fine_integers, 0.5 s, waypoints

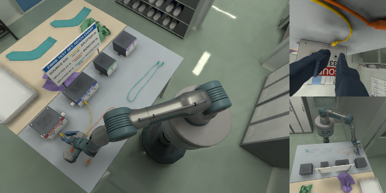R 630 487 58, 85 19 -49, -11 98 17, 17. Base. Camera 202 390 1082, 13 -37 -92, -86 -50 8
63010,48651,5815,-169,20961,2504,1723,0,0,0

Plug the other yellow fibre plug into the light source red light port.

65070,49110,6050,3477,20603,377,1723,1,3,-1
